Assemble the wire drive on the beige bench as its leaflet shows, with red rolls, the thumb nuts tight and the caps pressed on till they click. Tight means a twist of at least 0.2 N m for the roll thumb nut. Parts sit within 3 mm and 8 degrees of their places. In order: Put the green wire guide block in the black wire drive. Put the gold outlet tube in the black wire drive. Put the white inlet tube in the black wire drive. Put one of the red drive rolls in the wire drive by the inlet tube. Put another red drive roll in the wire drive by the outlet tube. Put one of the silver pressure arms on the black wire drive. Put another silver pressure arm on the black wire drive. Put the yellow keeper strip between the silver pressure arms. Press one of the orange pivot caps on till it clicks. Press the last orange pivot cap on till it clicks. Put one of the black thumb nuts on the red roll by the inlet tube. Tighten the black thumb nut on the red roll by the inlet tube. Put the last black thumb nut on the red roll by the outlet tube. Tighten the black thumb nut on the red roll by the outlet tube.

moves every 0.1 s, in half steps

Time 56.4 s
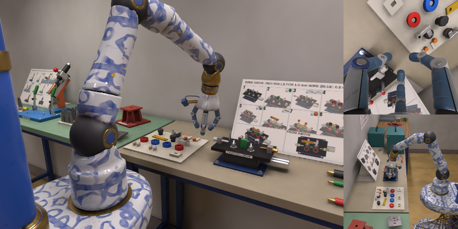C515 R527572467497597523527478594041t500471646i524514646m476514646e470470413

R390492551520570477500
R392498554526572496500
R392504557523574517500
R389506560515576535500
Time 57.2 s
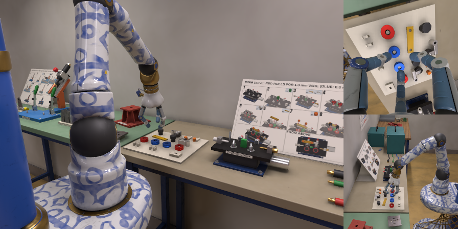C515 R479575493505598518598492516042t500470646i525514646m475515646e449470418

R428550543465540515500
R462552521480524507500
R488534505493510504500
hold
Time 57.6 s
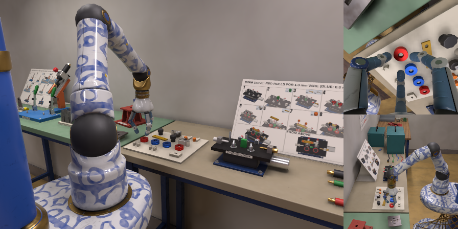C515 R469585498500600500600500496042t500470646i525514646m475515646e443479434

hold
R500498500500500500500
hold
R500502500
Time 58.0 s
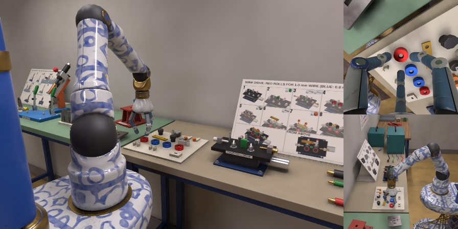C515 R469585498500600500600500496042t500470646i525514646m475515646e443479434

R501514501
R500530503500502500500
R499534501
R500530500
